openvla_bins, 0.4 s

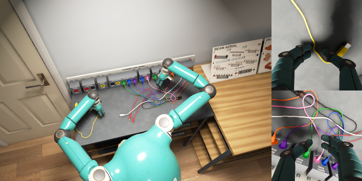R 192 -54 1510, -6 50 86, -68 62 -40, 21, tips 0 -19 146, 12 19 147, -12 19 147. L -272 158 1496, -1 52 85, -71 -60 36, 28, tips 0 23 145, 12 -22 146, -12 -22 146. Base. Camera 1384, 2 -53 -85

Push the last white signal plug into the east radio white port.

61 165 105 128 98 77 42 128 128 128 128 128 128 128 128 128 124 113 87 128 123 120 56 128 128 128 128 128 128 128 128 128 128 128 128
